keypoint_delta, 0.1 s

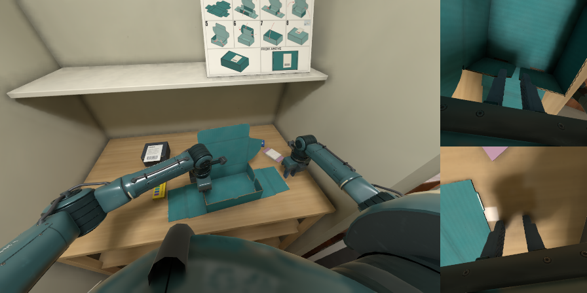R 343 596 439, 0 100 0, 96 0 28, 30. L -68 532 333, -3 99 12, 26 12 -96, 24. Base. Head -14 43. Camera 608, 0 68 73, 100 0 0

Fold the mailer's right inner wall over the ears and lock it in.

R490503494496500497504500499 L498516502501500490499500499 B500500500
